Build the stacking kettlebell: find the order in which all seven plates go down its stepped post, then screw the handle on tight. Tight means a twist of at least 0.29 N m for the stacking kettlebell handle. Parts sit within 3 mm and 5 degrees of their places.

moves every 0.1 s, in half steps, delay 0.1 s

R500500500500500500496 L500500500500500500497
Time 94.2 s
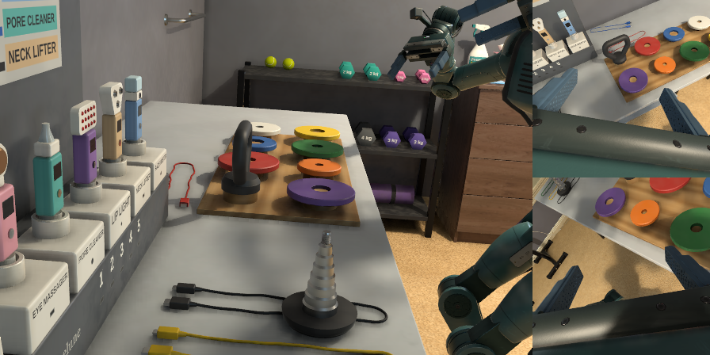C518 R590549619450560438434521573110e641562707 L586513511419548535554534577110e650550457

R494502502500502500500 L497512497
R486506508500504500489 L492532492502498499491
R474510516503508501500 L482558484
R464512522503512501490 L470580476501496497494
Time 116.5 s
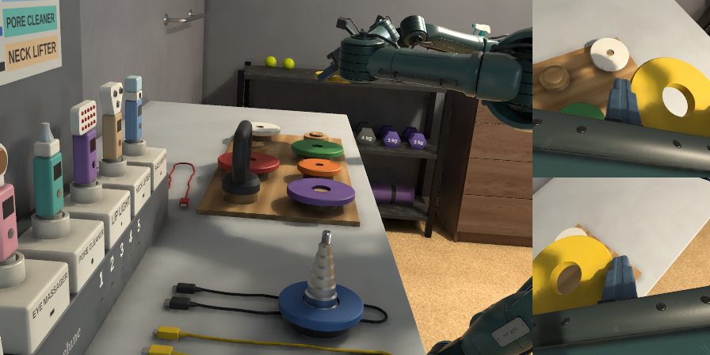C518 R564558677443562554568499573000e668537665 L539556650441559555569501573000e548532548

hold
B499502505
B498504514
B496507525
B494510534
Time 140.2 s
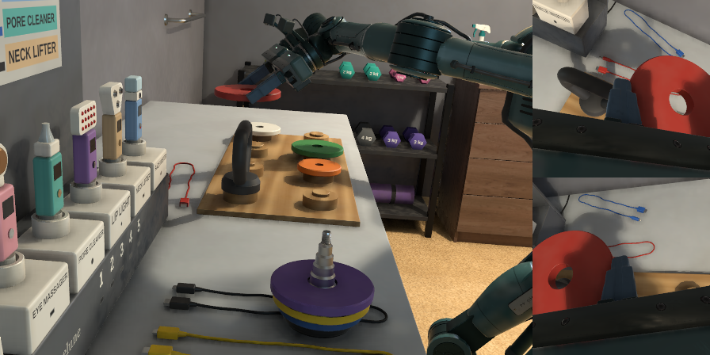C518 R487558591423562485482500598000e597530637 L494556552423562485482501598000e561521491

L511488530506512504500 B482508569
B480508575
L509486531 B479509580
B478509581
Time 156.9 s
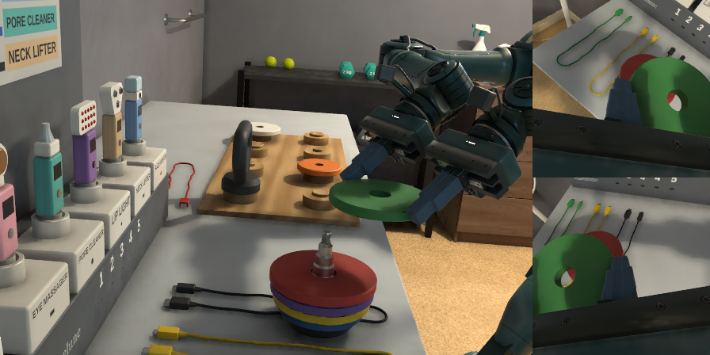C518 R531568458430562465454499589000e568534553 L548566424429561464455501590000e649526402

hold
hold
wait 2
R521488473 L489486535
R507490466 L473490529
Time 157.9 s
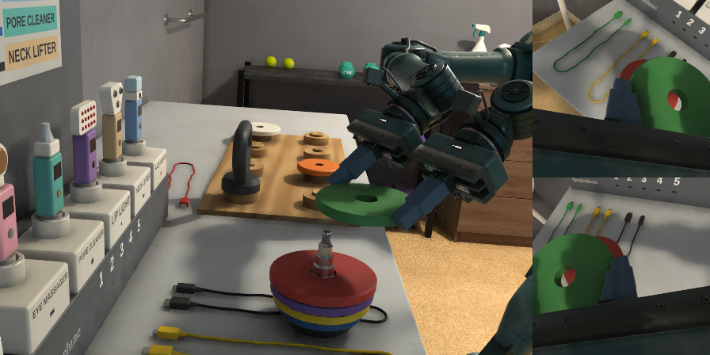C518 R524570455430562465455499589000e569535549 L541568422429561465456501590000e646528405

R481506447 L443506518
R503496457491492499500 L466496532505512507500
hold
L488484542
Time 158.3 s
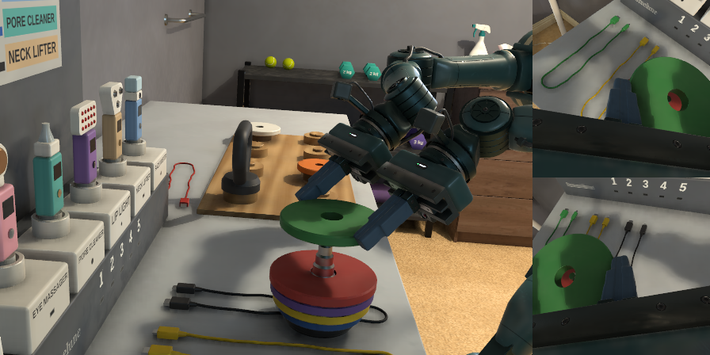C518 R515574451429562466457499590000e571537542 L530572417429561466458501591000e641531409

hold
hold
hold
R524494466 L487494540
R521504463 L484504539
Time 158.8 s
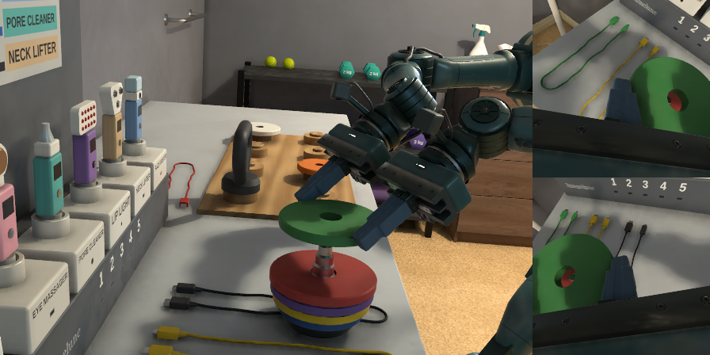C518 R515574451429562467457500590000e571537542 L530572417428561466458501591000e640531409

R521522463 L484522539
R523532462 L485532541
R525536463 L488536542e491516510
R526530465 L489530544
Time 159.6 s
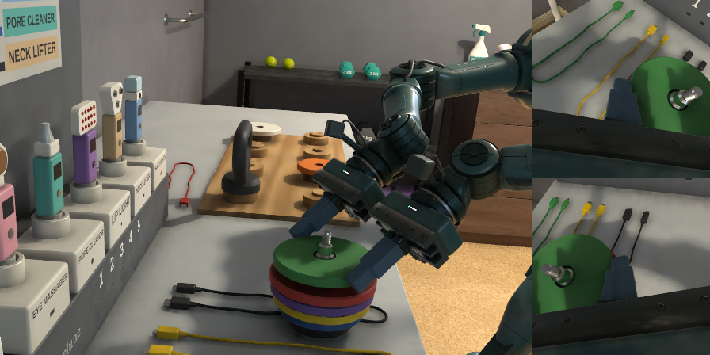C518 R513588450429562466457499590000e572544540 L529586416428561466458501591000e639538411

R527500467 L488500547507512506500
R527496467 L488496547
hold
hold
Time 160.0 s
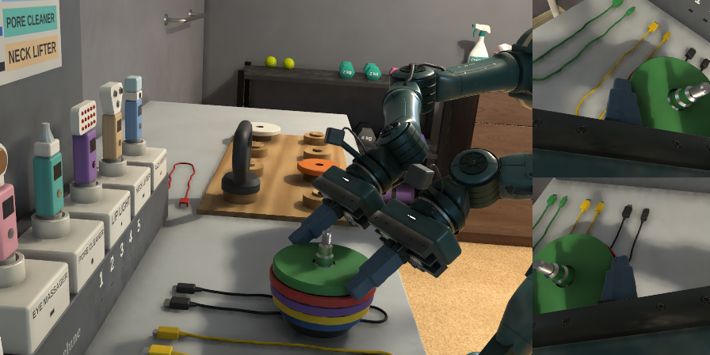C518 R514590450429561466457499590000e573545540 L529588416428560466458501591000e639540411

R524494470 L490494542506510504500
R518494477495494498500 L493494534506508504500
R510494489496498500500 L497492519503506503500
R501488502497500499500 L502488504503504501500
R494470511500500500500 L505470491500502500500
R488448518500502500500 L507446486500500500500
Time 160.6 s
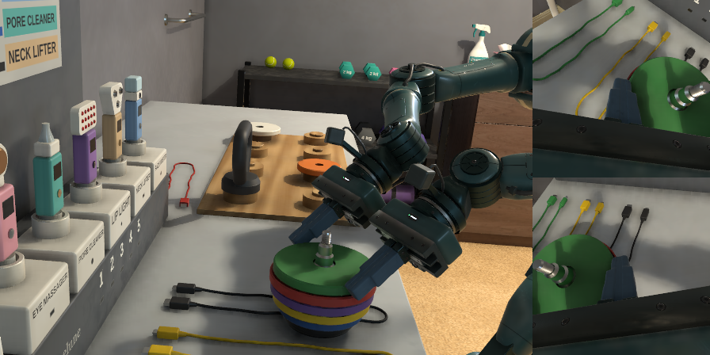C518 R514589450429561466457500590000e572545540 L529587416428561467458500591000e639539411

R491432525 L509430492500498500500
R498420527 L507422510
R505414537500498500500 L506420534500498500500
R510418544 L507424556e491454510
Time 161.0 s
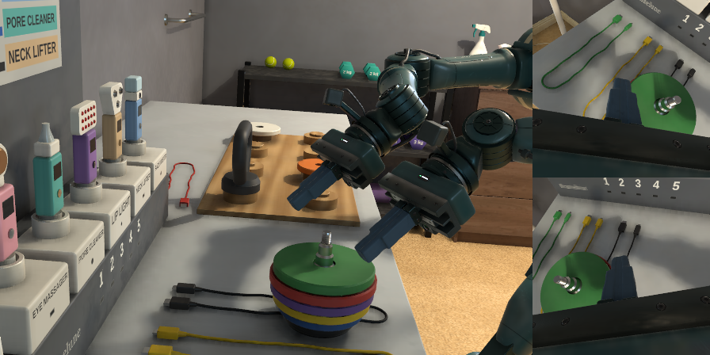C518 R512575455428561467458500591000e570539545 L531572416428560466457500591000e641533409

R512428549500496500500 L507436567501496497500
R512436547 L506442565
R510452539 L507458556
R508464529502498499500 L505468541500498500500
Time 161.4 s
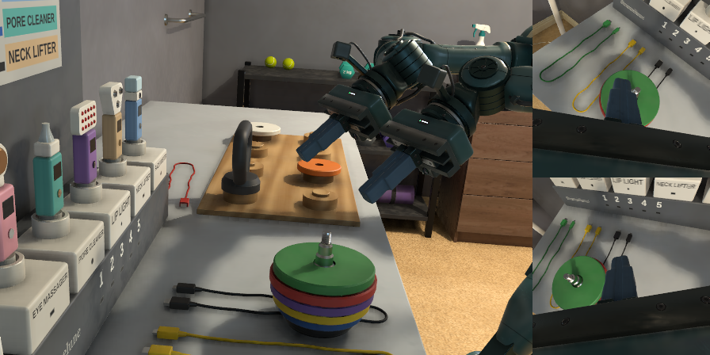C518 R515560465429561465456500590000e568531557 L533559429429561465456500590000e639525412

R504482515 L502484521
hold
R499500498
hold
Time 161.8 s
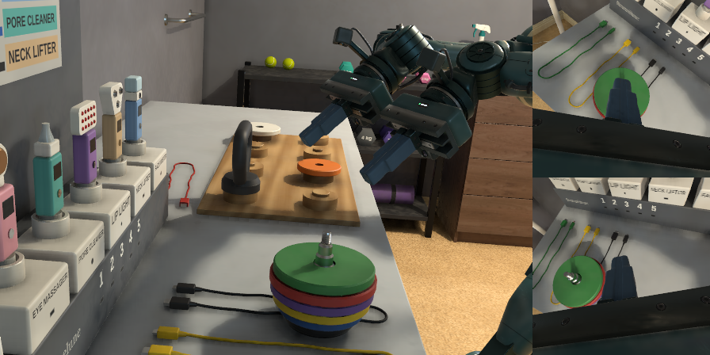C518 R516557468430562465455499589000e567529561 L533556433430561464455500589000e637523414

hold
B501499495
B504496487
B506493477
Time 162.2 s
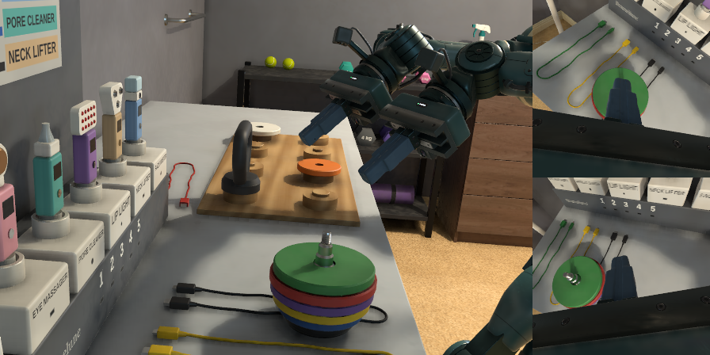C518 R515556469429562465455499590000e567529561 L533556434429561465456500590000e637523414

B509490468
B511487459
B514484451
B516482443
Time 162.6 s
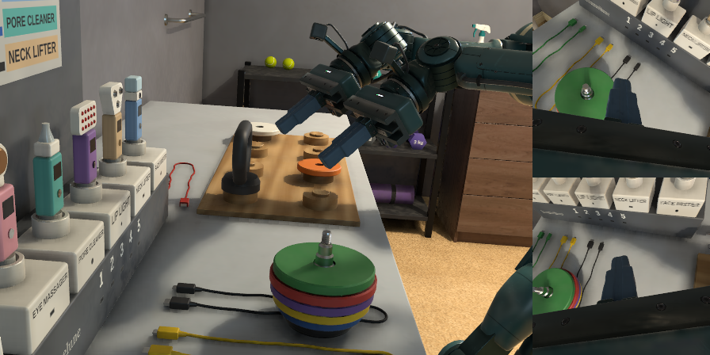C518 R505556488426562473465499594000e567529573 L519556452426561472465500594000e623523420

B517480436
B518478430
B519476424
B521475421
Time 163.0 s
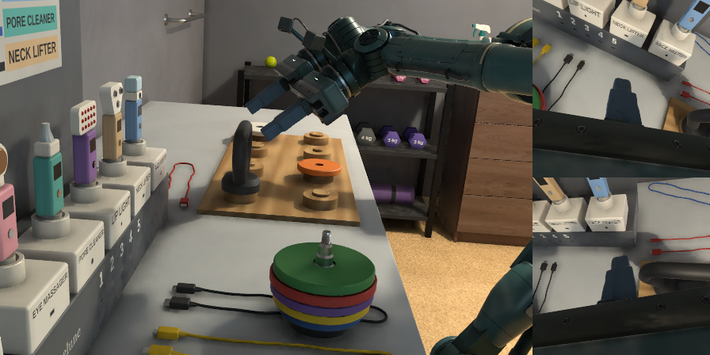C518 R492556527422562487483499599000e568529597 L499556489422561487483500599000e596523437

B522474418
B522473416
B522472414
B522473414
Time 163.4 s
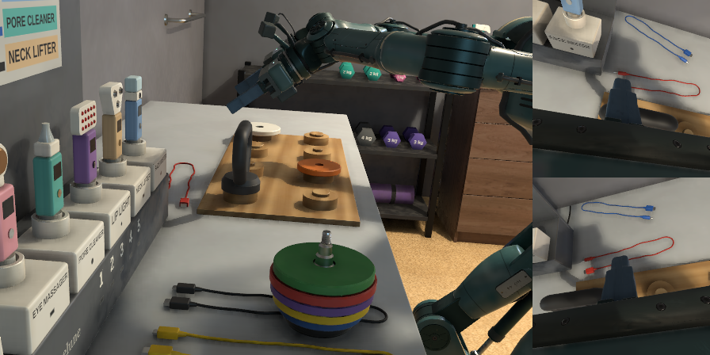C518 R487556578421562506507499600000e577529628 L484557539421561505507500600000e567523466

B521474417
B521475421
B520475423
R501500502 B519477428
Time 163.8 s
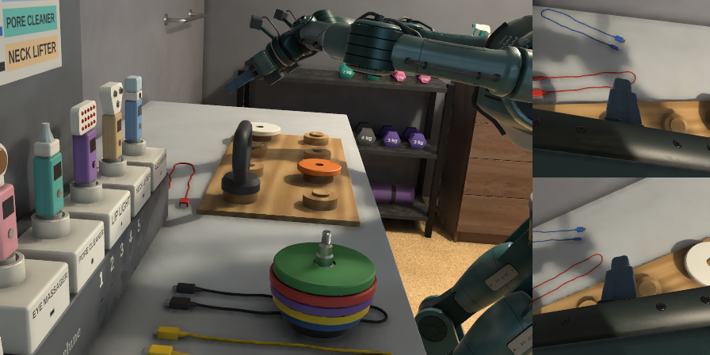C518 R494556630425562524530500595000e594529657 L482556592425561524531500595000e544523502

B518479432
B516481440
B514483447
B512486455
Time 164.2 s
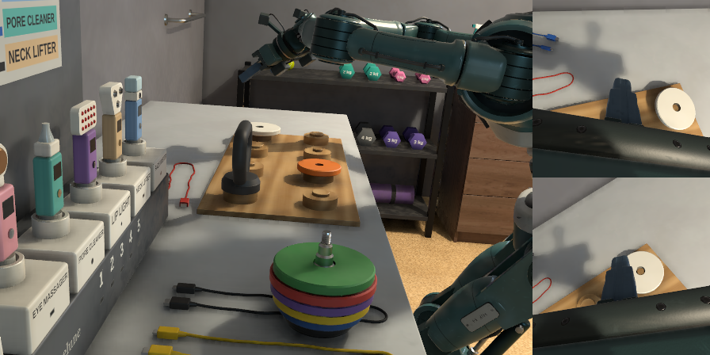C518 R508557668431562538548500588000e612529676 L489557634431561538548500588000e533523534

B510489464
B508492473
B505495482
B502498491
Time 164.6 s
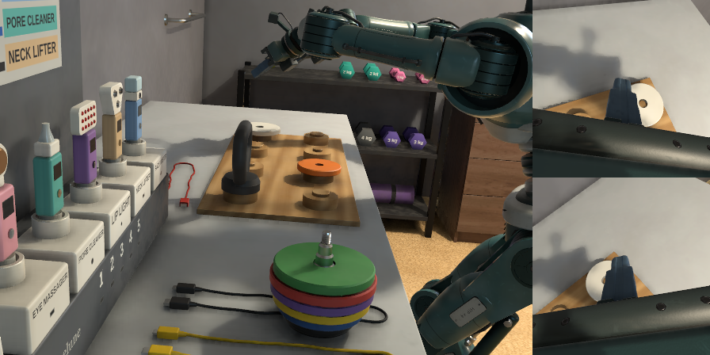C518 R518556687435562545556500583000e624529686 L496556655435561544556500583000e529523554

hold
hold
hold
hold
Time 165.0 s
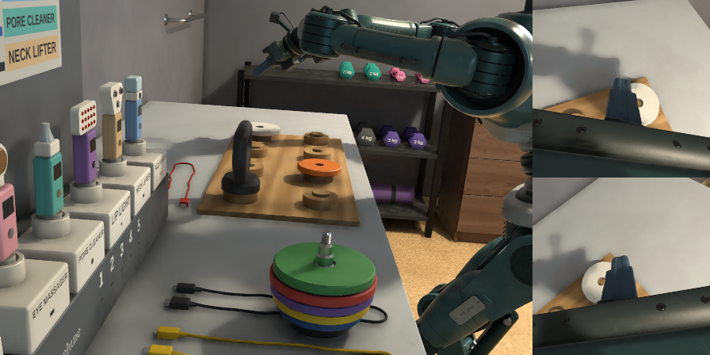C518 R519556688436562545557499582000e625529687 L496556656435561545557500582000e529523556

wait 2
R496518502 L496516502
R491538504 L493536505
R485562506 L488558507
R482576508 L486574508
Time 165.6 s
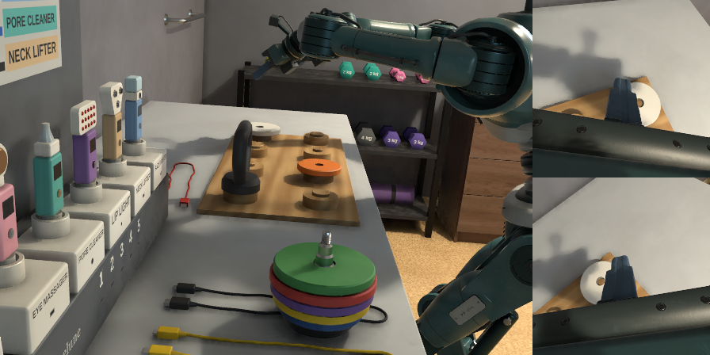C518 R518560689436562545557499582000e625531687 L496560657435561545557500582000e529524556

R480588509 L484582509501498502500
R480590509 L482584510
R480592509500498500500 L482586510
R480590509 L484586509
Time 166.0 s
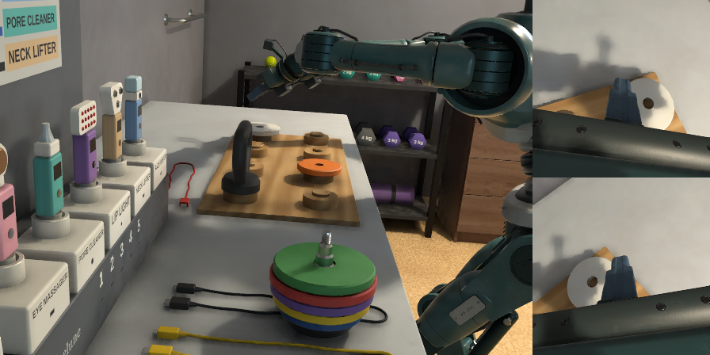C518 R514577690436562545557499582000e622539684 L493576659434561545557500582000e530533559

R482582508 L486578508
R485574504e486530482 L491570508e515532520
R490556502 L493554505
R494540496 L501538506
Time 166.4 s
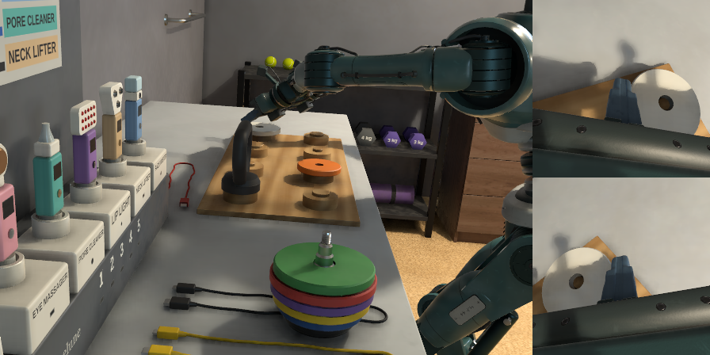C518 R510595692435562545556499583000e619548680 L489592661434561545556500583000e532542563

R492520486499498503500 L509520511
R489508479499496503500 L518510516502504499500
R489498474497494503500 L522500521504506498500
R484494463494492502500 L529496527503508497500
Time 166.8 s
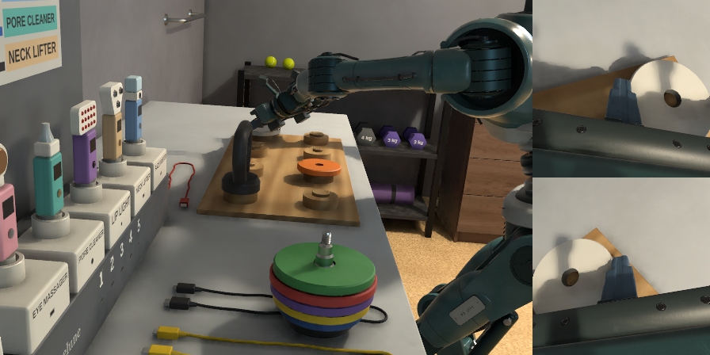C518 R509600691434561544556500583000e618550678 L490598662434560545556501583000e534545565

R483484461494490502500 L530486529503508497500
R485470461 L530472529
R489446455 L530446524
R496422450496490506500 L536422517
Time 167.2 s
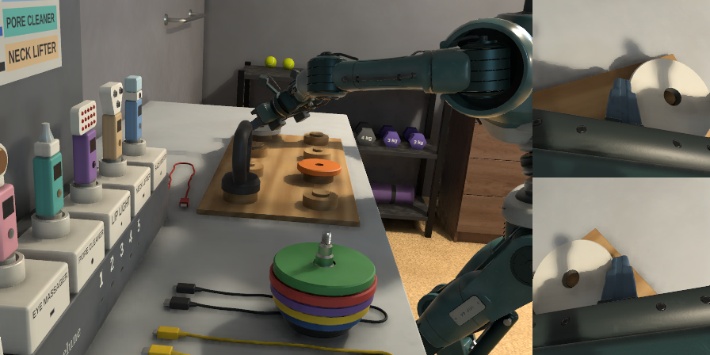C518 R509599691435562545556499583000e618550679 L491597662435561544557501582000e534544565

R507404445 L544404511
R516396441e517450523 L552394504e483442477
R524390435 L558386499e484438472
R530390433498490505500 L560388494506510499500e488440472
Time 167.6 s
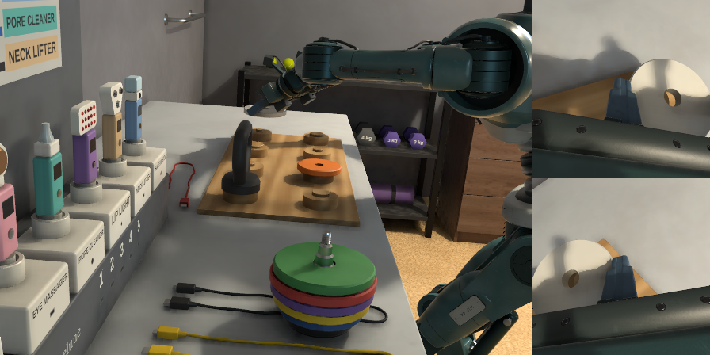C518 R513584688436562545557499582000e621542683 L494581659435561544557501582000e530535560

R532394432 L561394491
R532400434 L561400491
R527418441 L557416495
R519440448 L546436502
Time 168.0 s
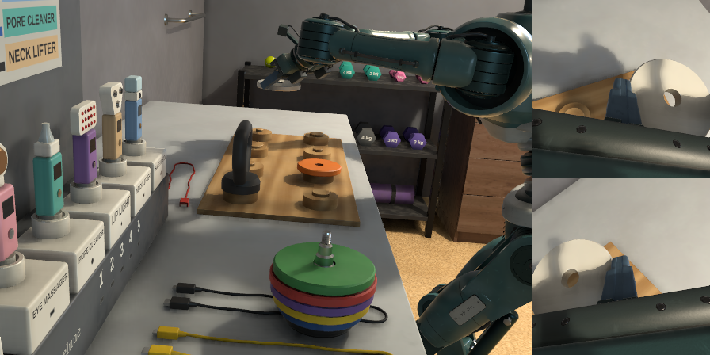C518 R522564681436562546558499582000e625533687 L503562653435561545558502581000e528524553

R505464456 L533464510
L524480516
L521488519
hold
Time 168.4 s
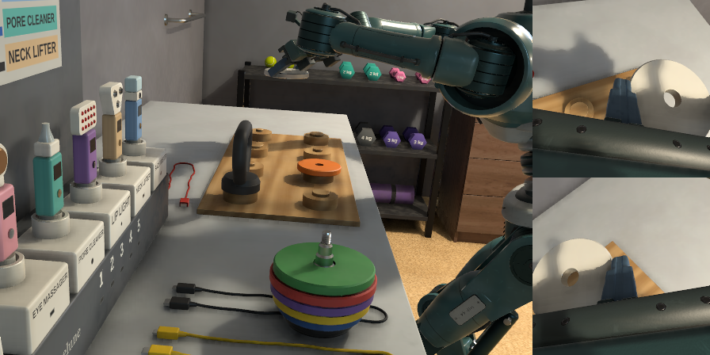C518 R525557679436562546558499582000e627530688 L506555650435561545558502581000e527521551

hold
B500500504
B500501510
B500501519
B500501526
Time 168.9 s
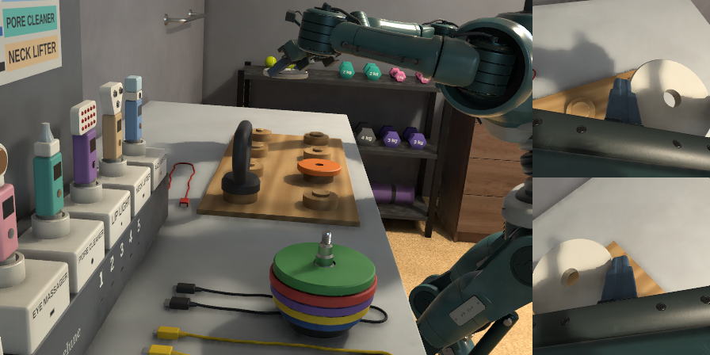C518 R524557677435562545557499582000e626530688 L505555649434561544557502582000e527521550

B501501534
B501502540
B501502548
B500502554
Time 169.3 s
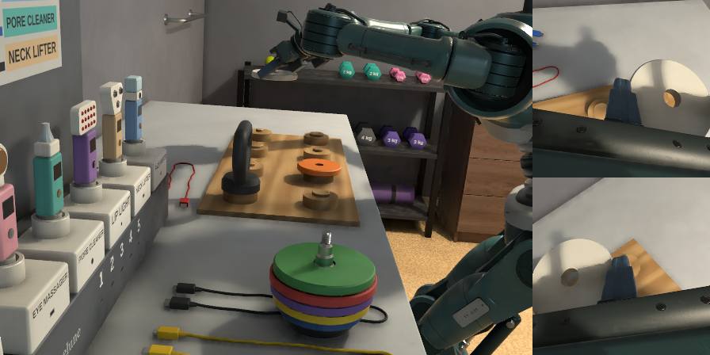C518 R514557666432562539549499587000e614530685 L498555635431561538549502587000e529521539

B500502559
B501503566
B501503570
B501503575
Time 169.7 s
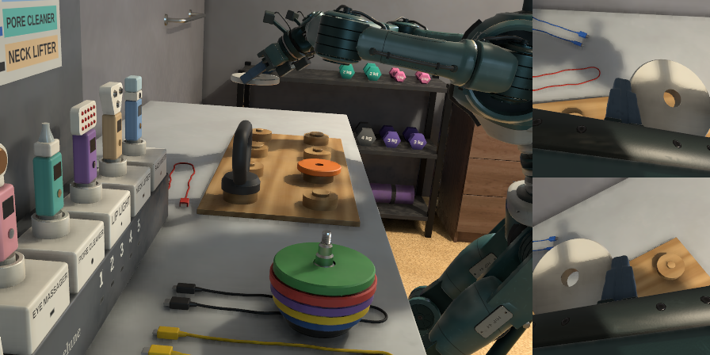C518 R498557642426562527534499594000e594530678 L488555609425561526534502594000e535521519

B501503579
B501503581
B501503585
B501504585
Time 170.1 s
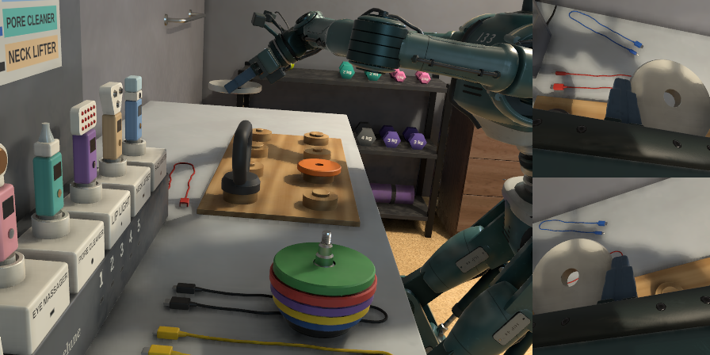C518 R484557606422562509511499599000e569530663 L481555572421561508512502599000e547521495

B501504587
B501504588
B501503588
B501503587
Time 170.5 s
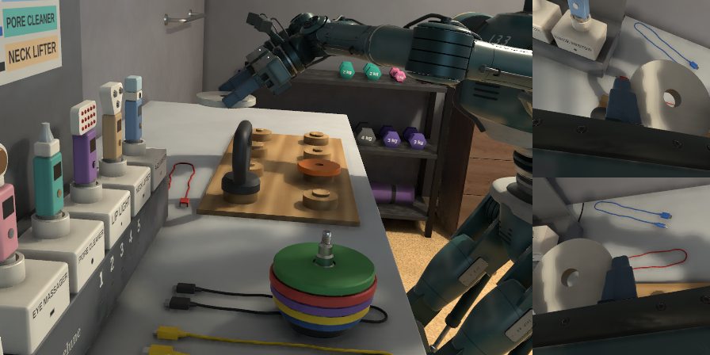C518 R478557564422562490486499599000e546530640 L483555530422561489487502599000e567521472

B501503584
B501504583
B501503580
B501503576
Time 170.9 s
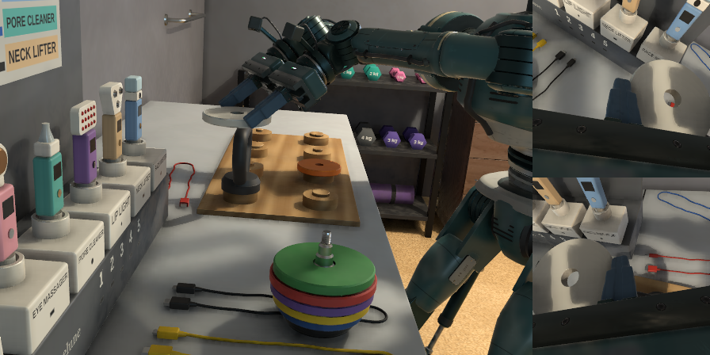C518 R482557522427562471462499593000e530530613 L496555491427561470463502593000e591521455

B501503571
B501503567
B501502560
B501502555
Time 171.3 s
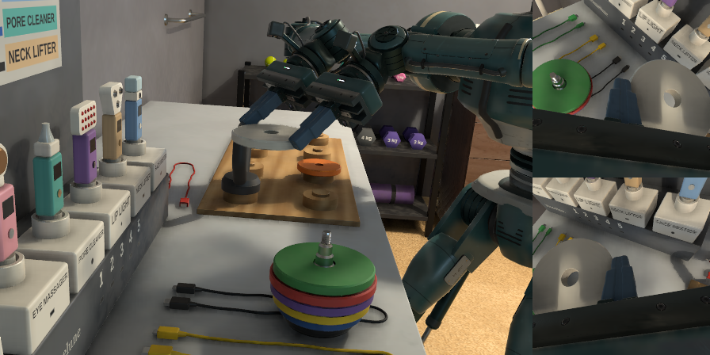C518 R494557489435562456444499583000e522530587 L514555461435561455444502583000e614521446

B501502549
B500502543
B500502535
R529488485495490498500 B500501527
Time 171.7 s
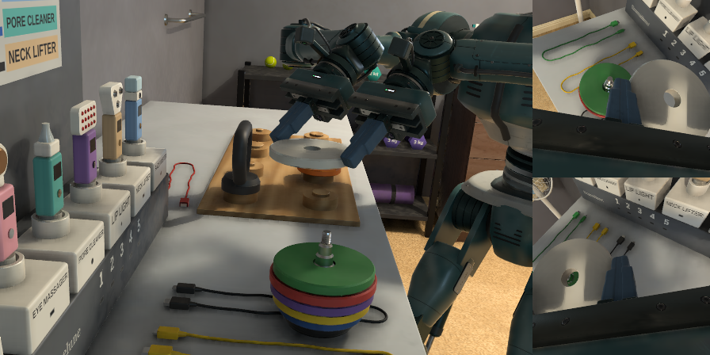C518 R507557467442562447432499574000e519530569 L530555442442561446433502574000e632521442

R529488485 B501501520
B500500512
hold
hold
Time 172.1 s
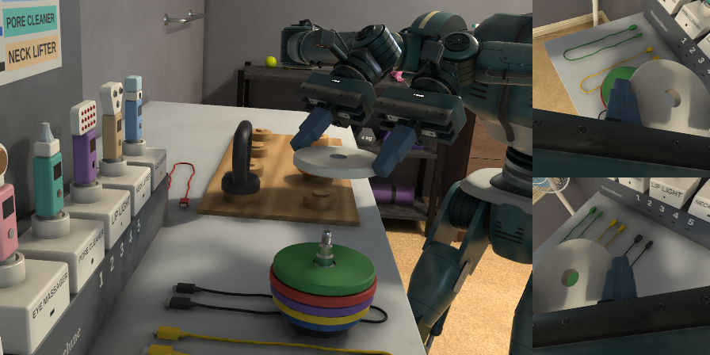C518 R513557458445562444428499570000e519530560 L538555435446561443428502570000e639521442

hold
hold
hold
hold
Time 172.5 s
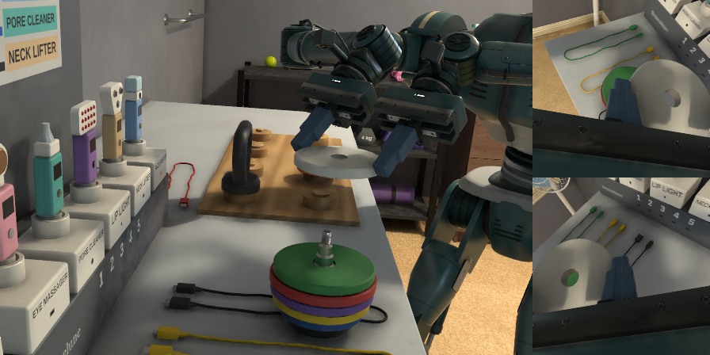C518 R513557459445562444428499570000e519530560 L538555436446561442428502569000e639521442

R499508492500500500500 L499508492500500500500
R497520482500502500500 L497520482500502500500
R495534467 L494536466
R493548459497500499500 L492548460501504502500
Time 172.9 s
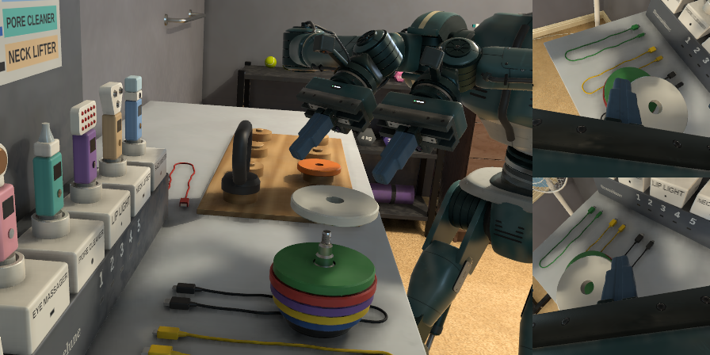C518 R512560456444562445429499571000e520530558 L538557433446561443429502570000e639522442

R488556457499502498500 L491554454501506502500
R491554458500504500500 L492554456
R495542467 L494544466500504500500
R497532477 L494532476
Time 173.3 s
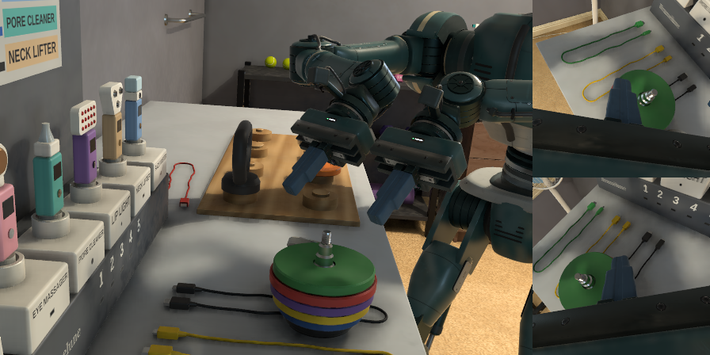C518 R510571447443562446431499572000e524536551 L536568424444561444430501572000e641528441

R495516489 L497514488
hold
hold
hold
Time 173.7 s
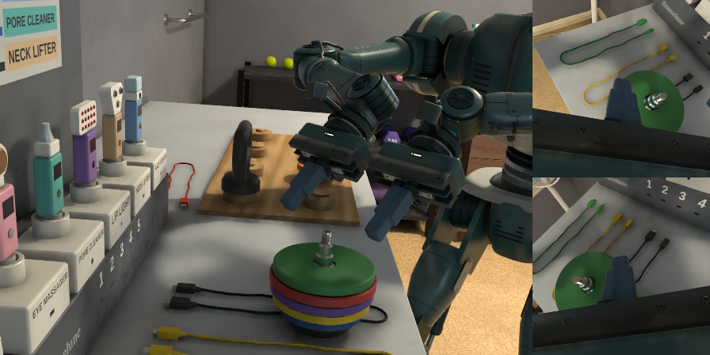C518 R510574445443562446431499572000e525538549 L535571422443561445431501573000e641531441

R501498502499502498500 L500500500
R502500504 L502502504
R505504517502498499500 L508506518502496499500
R510512537502494499500 L517512539504494498500
R514524562503490497500 L526524565506490498500e494500501
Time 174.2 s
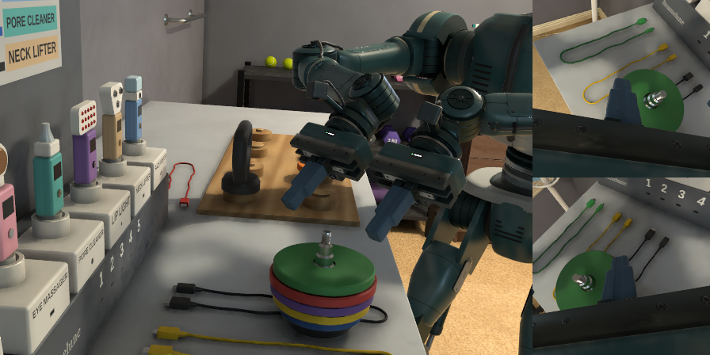C518 R510574447443562446431499572000e525538550 L536572423444562445430501572000e641531440

R516536578505486496500 L531536582506486498500
R513548586507486495500 L529548592506484498500
R510558585507486495500e473512584 L526562591507484497500
R503568577505486496500 L517570584507486497500
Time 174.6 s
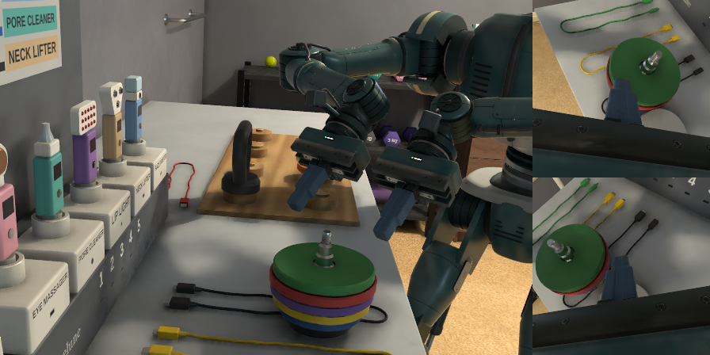C518 R513581462450565443425499566000e518541564 L542579439450564442424500566000e638533442

R497572569505488496500 L510572574505488496500
R493564553505492496500 L503562558503492497500
R492546536503494497500 L499548538504494498500
R495526518 L499526518
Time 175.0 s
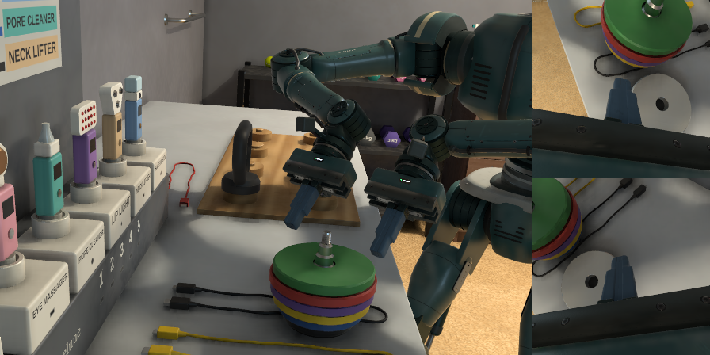C518 R513595476456568442420500559000e515545579 L544593454456568441419499559000e631542447

hold
hold
L500500500
R500502500 L498502501
R496514495 L493514494499500498500
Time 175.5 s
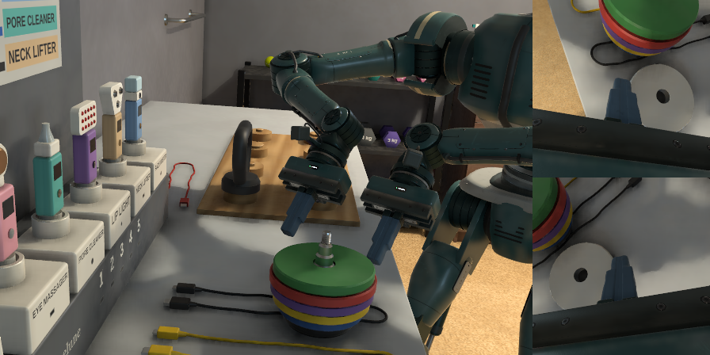C518 R513598478458569441419500558000e515546582 L544596457457568441418498558000e630544448

R493528490 L489528490
R492540486 L488540488
R494542487 L489542490499502498500e491514510
R499536492 L491536495
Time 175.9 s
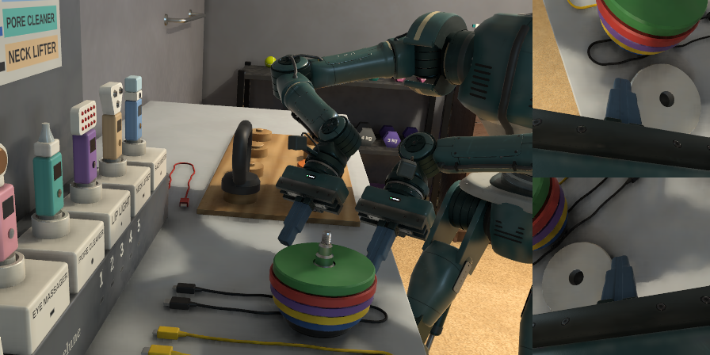C518 R512603477458569441419500558000e516549580 L542601455458569441418499558000e628546450

R506524493 L490522502
R516512491499496498500 L488510512502502504500
R525500487498494496500 L484500518503504503500
R529492485496494495500e499492492 L485492520503506503500
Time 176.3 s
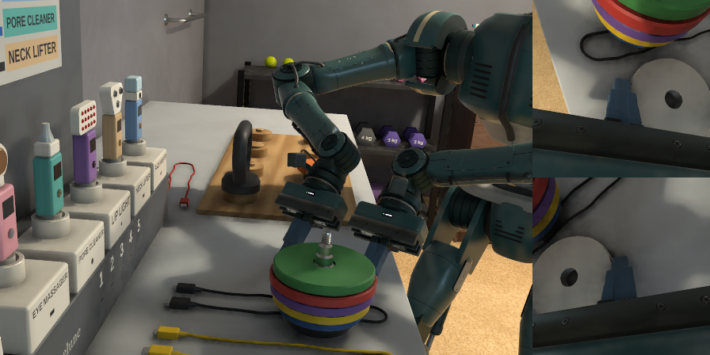C518 R512609475458569441418500558000e517552578 L540607455457569441419500558000e627548452

R532486484496492495500e499492492 L482486525504508505500
R533472486e498492496 L483472531
R531454491e496484502 L483454536
R530432498494496496500e492472508 L481432543
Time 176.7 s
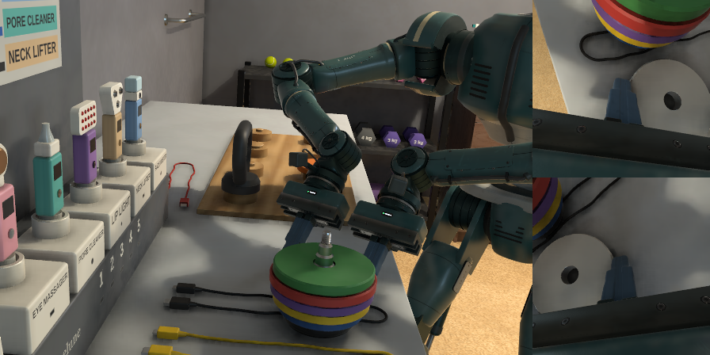C518 R513608476459570441418500557000e517551578 L540606455458569441418500558000e627548451

R529418501e491466510 L482418545502512506500
R528404494494496496500e492460506 L483402536503514507500
R527394482494496496500e494456492 L481394521503514507500
R525392461494498496500e498456470 L478392499503514507500
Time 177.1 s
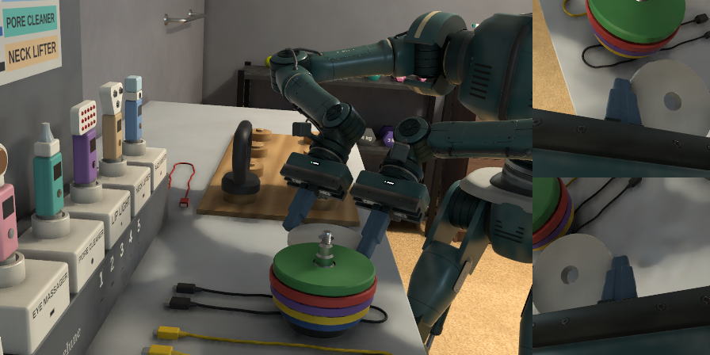C518 R514595479458570442419499558000e515544582 L540592458458569441419500559000e626541450

R523400442494498496500e503458451 L475400482
R521412421 L475414463503514507500
R519428409492496497500 L472428451
R520446395492498497500 L469448439502514506500
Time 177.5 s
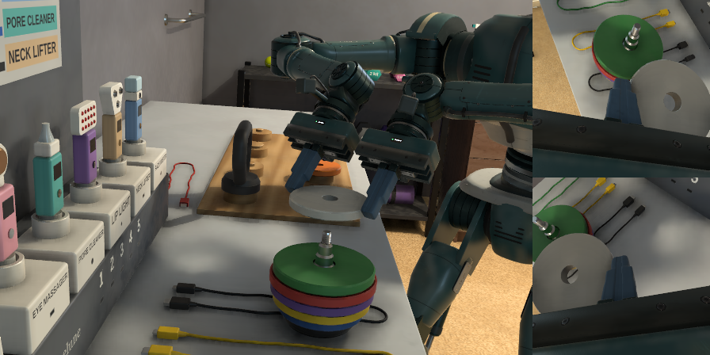C518 R513577472457570444421499561000e515535574 L539575450456569443421500561000e630532447

R520468391 L470470437502514506500
R522488390492496497500 L469490437503514507500e518500490
R524502400492496497500 L469504448503514507500e507506495
R526508419492496497500 L471510469503514507500e501510497
